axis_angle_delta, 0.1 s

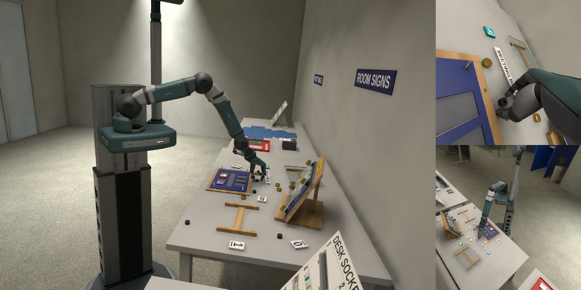R 253 618 15, 12 -2 -99, 16 99 0, 17, tips 15 24 124, 15 69 125, 7 43 74. Base. Camera 1313 -355 606, -80 53 -28, 54 84 5

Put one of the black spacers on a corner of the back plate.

position: 0.0 0.0 -0.1; rotation: -0.17 -0.56 0.81 0.2; gripper: 1.3; thumb: 0.0 0.5 0.0; index: 0.0 -0.4 0.0; middle: 0.0 0.0 0.0
base: 0.0 0.0 0.0
